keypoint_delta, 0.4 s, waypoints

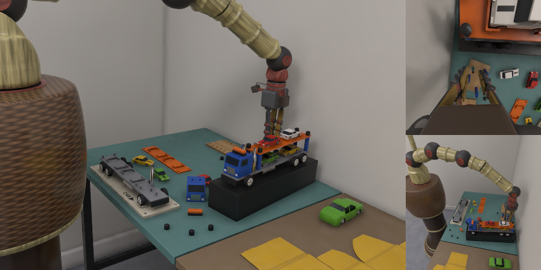R 252 462 1307, 0 100 0, -65 0 -76, 28. Base. Camera 573, 1 33 94, 100 -4 0

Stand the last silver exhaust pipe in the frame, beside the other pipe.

R499560501501501499501500499 B500500500
